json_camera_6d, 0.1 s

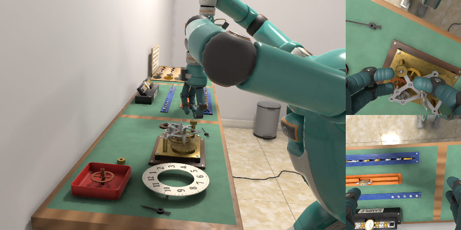R 117 -223 1224, -5 95 29, -8 29 -95, 126, tips 0 -75 146, 12 74 147, -12 74 147. L 57 3 901, -4 95 30, 28 30 -91, 24, tips 0 22 130, 12 -20 131, -12 -20 131. Base. Camera 355, 5 -95 -30
{"right": {"position": [0.117, -0.223, 1.224], "rotation": [0.996, 0.070, -0.058, -0.076, 0.291, -0.954], "gripper": 0.126, "thumb": [0.000, -0.075, 0.146], "index": [0.012, 0.074, 0.147], "middle": [-0.012, 0.074, 0.147]}, "left": {"position": [0.057, 0.003, 0.901], "rotation": [0.959, -0.045, 0.278, 0.278, 0.303, -0.911], "gripper": 0.024, "thumb": [0.000, 0.022, 0.130], "index": [0.012, -0.020, 0.131], "middle": [-0.012, -0.020, 0.131]}, "base": [0.000, 0.000, 0.000]}

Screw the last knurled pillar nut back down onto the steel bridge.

{"right": {"position": [0.117, -0.223, 1.224], "rotation": [0.996, 0.070, -0.058, -0.076, 0.291, -0.954], "gripper": 0.126, "thumb": [0.000, -0.075, 0.146], "index": [0.012, 0.074, 0.147], "middle": [-0.012, 0.074, 0.147]}, "left": {"position": [0.043, -0.007, 0.888], "rotation": [0.841, -0.128, 0.526, 0.539, 0.280, -0.794], "gripper": 0.025, "thumb": [0.000, 0.022, 0.130], "index": [0.012, -0.021, 0.131], "middle": [-0.012, -0.020, 0.131]}, "base": [0.000, 0.000, 0.000]}
